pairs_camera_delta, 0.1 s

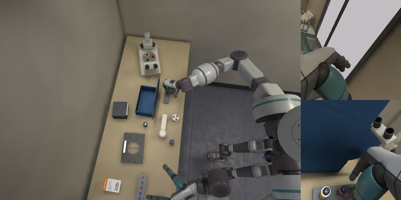R 143 -77 1569, 2 39 92, -71 -64 28, 21, tips 22 28 153, 23 85 154, 9 54 93. L 35 361 868, -76 -22 61, 49 -82 31, 119, tips 21 14 152, 30 -130 154, 6 -130 154. Base. Camera 1518, -2 -38 -92

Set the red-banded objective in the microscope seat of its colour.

R: position x=+0 y=+0 z=+0 rotation rx=+0.0 ry=-0.1 rz=+0.0 grip=+2 thumb thumb_x=+0 thumb_y=+0 thumb_z=+0 index index_x=+0 index_y=+3 index_z=+0 middle middle_x=+0 middle_y=+0 middle_z=+0 | L: position x=+0 y=+0 z=+0 | base forward=+0 left=+0 turn_left=+0.0
